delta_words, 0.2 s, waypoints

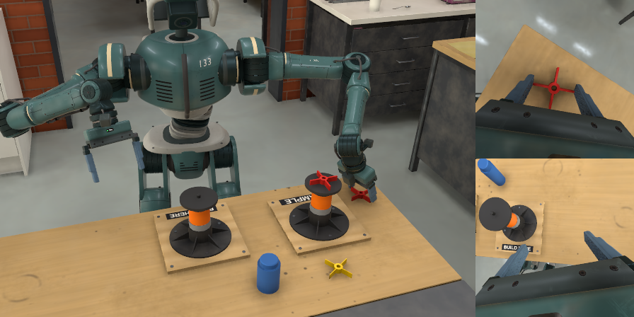R -301 705 1074, 24 88 -40, -85 -1 -53, 110. L 387 900 1265, 34 91 23, 58 -1 -81, 79. Base. Camera 921, 0 53 85, 100 0 0

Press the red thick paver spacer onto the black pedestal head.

R right 0 L up 8 close 6 B500500500
